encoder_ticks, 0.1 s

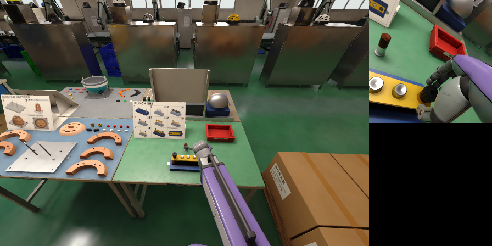R joints -22 80 32 -25 -52 45, 627 177 111, -2 0 -100, 97 -22 -2, 40, tips 15 20 122, 21 75 123, 4 75 123, -12 75 120, -28 77 107. Torso joints 706. Base. Camera 39 187 894, 74 13 -66, 17 -98 0
1802,2955,32,1760,1458,2563,40,15,20,122,21,75,123,4,75,123,-12,75,120,-28,77,107,706,0,0,2048

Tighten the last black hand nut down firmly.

1874,2951,20,2054,1564,2041,40,16,19,122,21,75,123,4,75,123,-12,75,120,-28,76,107,706,0,0,2048
